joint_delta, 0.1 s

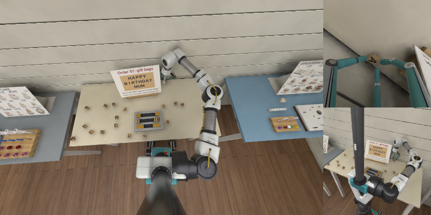R joints 100 18 -92 58 -89 83 114, 722 -26 49, 14 6 -99, -27 96 2, 33, tips 0 -38 199, 13 8 199, -13 8 200. Torso joints 280. Base. Camera 119 -4 918, 36 1 -93, 1 -100 0

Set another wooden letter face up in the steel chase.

R498487499480498498514501t500500500i500500500m501501500 B500500500
